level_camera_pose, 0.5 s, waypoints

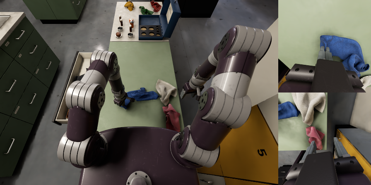R 304 692 374, 0 100 0, 98 0 17, 61. L -125 854 389, 0 100 1, 50 -1 86, 5. Base. Head 0 60. Camera 1021, 0 87 50, 100 0 0
R576673344500600500598500517061 L469714347500600501550499586005 B500500500 E500500

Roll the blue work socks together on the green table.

L461713339499600501554499584005
